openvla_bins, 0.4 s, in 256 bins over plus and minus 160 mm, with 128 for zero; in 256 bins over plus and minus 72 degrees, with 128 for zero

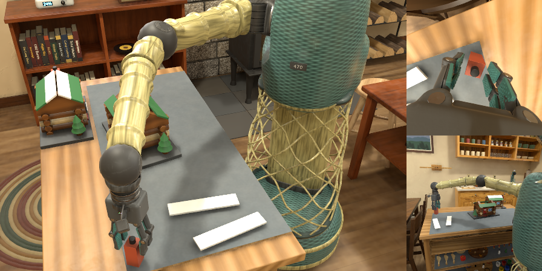R -168 250 988, 1 82 57, -96 -15 23, 52. Base. Camera 851, -1 -82 -57

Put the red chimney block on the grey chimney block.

128 135 133 128 128 128 55 128 128 128
